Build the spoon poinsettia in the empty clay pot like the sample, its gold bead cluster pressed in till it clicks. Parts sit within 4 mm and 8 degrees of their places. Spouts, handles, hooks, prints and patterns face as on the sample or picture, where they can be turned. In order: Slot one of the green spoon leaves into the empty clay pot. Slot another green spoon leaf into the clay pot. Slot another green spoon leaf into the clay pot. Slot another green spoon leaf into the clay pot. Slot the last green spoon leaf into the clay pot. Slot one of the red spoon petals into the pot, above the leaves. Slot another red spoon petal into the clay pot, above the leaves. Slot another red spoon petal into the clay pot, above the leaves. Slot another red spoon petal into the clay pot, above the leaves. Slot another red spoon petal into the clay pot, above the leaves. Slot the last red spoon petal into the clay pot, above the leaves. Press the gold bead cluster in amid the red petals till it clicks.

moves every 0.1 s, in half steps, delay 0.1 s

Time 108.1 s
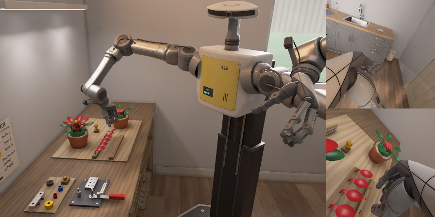C521 R424657584519598490515507599022t514525634i525578636m506548625r489570631e447547618 L562560385423563489475487596104t509510633i525388635m506387635r489387631e659581407

R474524398499478492500
R473532403499478492500
R475542411499480492500
R483550431500484494500
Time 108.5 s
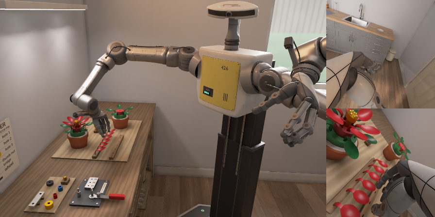C521 R418663562527596493499507600022t514525634i525578636m506548625r489570631e439556598 L562560385423563489475487596104t509510633i525388635m506387635r489387631e659581407

R488554455499488498500e494544431
R494546479498494501500e498536458
R498532496
R502516504
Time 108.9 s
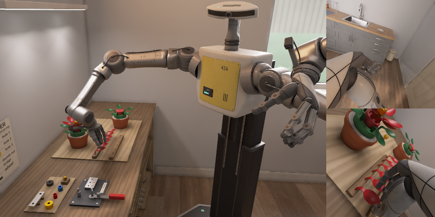C521 R415674553531595496492507599022t514525634i525578636m506548625r489570631e437565584 L562560385423563489475487596104t509510633i525388635m506387635r489387631e659582407

hold
hold
R501498502500500500500
R501500502
R501508502
